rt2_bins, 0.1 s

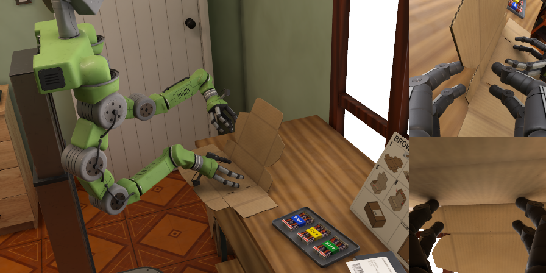R 518 -37 810, 85 5 -52, -6 100 0, 105, tips 18 -61 147, 18 60 147, -18 60 146, -18 -60 147. L 582 173 894, 20 -77 -60, -79 -49 36, 37, tips 18 26 146, 18 -27 146, -18 -25 146, -18 26 146. Base. Camera 40 -1624 1842, 21 86 -46, 96 -28 -8

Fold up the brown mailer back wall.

0 128 128 128 128 128 128 44 128 128 128 128 128 128 128 128 128 128 128 128 121 128 127 134 121 116 255 128 122 125 128 136 123 128 136 123 128 120 123 128 128 128
